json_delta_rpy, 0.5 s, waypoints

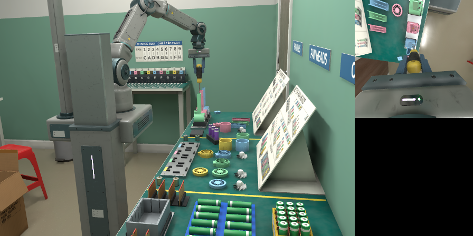R 567 -291 1074, -1 -1 -100, -24 97 0, 31. Base. Camera -1285 -549 1285, 95 20 -24, 20 -98 -4

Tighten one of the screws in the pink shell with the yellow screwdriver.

{"arm": {"position": {"x": -46.0, "y": 0.7, "z": 8.1}, "rotation": {"roll": 0.3, "pitch": -0.1, "yaw": 56.4}, "grip": 0.00}, "base": {"forward": -0.2, "left": -0.1, "turn_left": 0.0}}
